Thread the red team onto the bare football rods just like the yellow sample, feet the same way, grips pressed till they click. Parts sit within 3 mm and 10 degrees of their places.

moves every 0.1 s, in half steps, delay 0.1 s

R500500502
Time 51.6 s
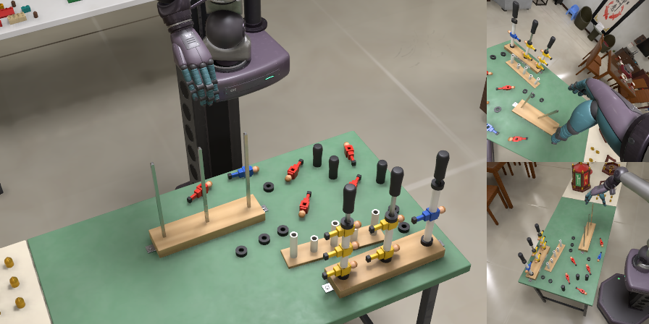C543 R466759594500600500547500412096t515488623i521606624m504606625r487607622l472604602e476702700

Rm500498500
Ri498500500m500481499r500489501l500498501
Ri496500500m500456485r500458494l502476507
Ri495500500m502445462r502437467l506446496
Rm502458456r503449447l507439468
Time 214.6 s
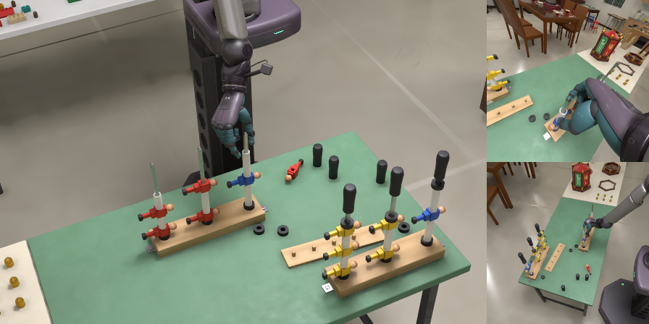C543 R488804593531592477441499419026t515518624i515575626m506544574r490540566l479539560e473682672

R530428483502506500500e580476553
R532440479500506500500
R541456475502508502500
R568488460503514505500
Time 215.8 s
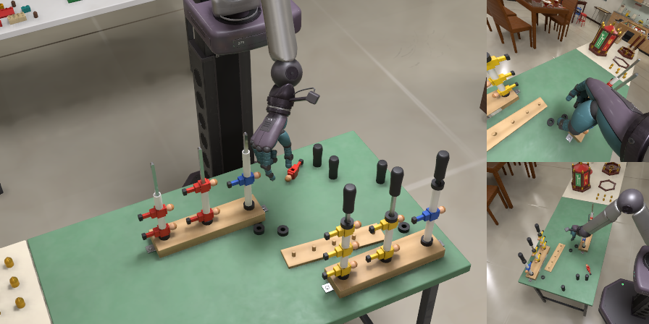C543 R510818579522595478429500429027t515518624i515576626m506544574r490540566l479539560e505694657

R509662496500504500500
R507644497
R506618499
R504586499
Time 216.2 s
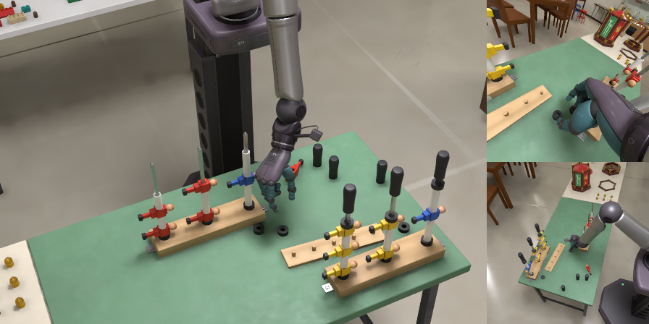C543 R512844578522595478429500430027t515518624i515576626m506544574r490540566l479539560e511714642

R504556501
R502530500
hold
hold
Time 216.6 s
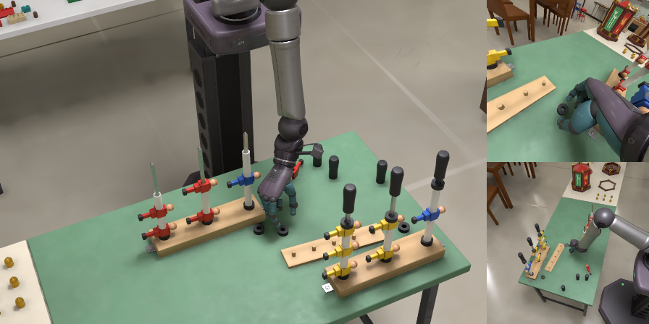C543 R513856578522595478428500430027t515518624i515576626m506544574r490540566l479539560e512724638

hold
hold
R494502497
R489508494
R487518492
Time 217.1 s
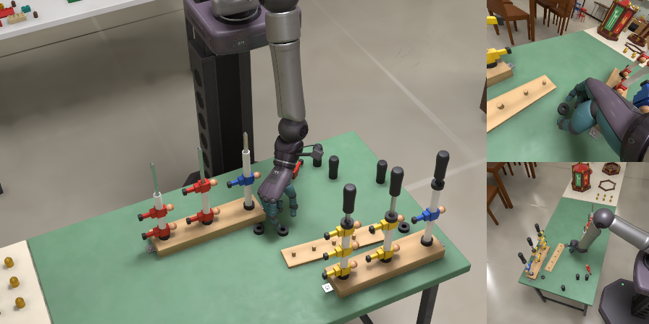C543 R512857577522595477428500430027t515518624i515576626m506544574r490540566l479539560e512725637

R489528494t500505500i500495500
R492534497
R496534499i500494500
R498524502t500504500i500494500
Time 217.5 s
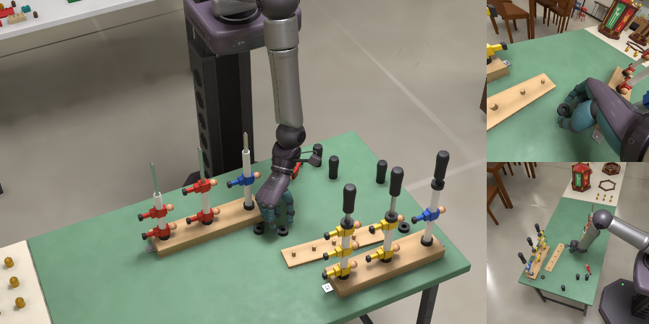C543 R511861576522595478428500430021t515522624i515572626m506544574r490540566l479539560e511729636

Ri500494500
R500504502t500503500i500494500
Rt500503500i500494500
Ri500496499
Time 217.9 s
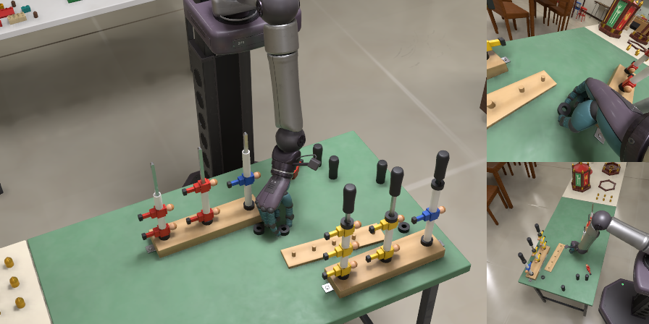C543 R511864576522595477428500430016t516524624i515566626m506544574r490540566l479539560e511732635

Rt500509498i501490497m500500498r500500498l500500498
Rt501516496i502485495m500500497r500500497l501500497
Rt501517495i502484494m500500497
Rt501518495i503483494m500500497r500500497l501501497
Rm500500497r500500497
